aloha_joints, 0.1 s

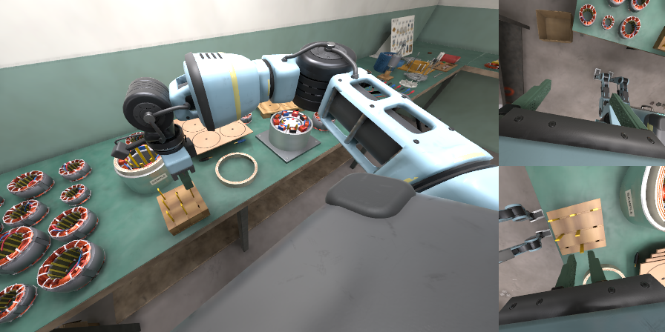R joints 129 23 -96 97 -82 86 -15, 501 -67 118, -1 0 -100, 100 -3 -1, 23. L joints 53 127 14 104 137 -113 21, 279 432 434, 0 0 -100, 0 -100 0, 110. Torso joints 366. Base. Head -36 48. Camera 192 -46 466, 54 -39 -74, -59 -81 0
[0.926, 2.218, 0.239, 1.820, 2.397, -1.981, 0.374, 1.00, 2.247, 0.395, -1.678, 1.691, -1.432, 1.508, -0.261, 0.21, 0.366, 0.000, 0.000, 0.000, -0.628, 0.838]

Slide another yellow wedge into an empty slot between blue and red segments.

[0.926, 2.218, 0.239, 1.820, 2.397, -1.981, 0.374, 1.00, 2.243, 0.397, -1.680, 1.692, -1.438, 1.503, -0.259, 0.21, 0.366, 0.000, 0.000, 0.000, -0.628, 0.838]
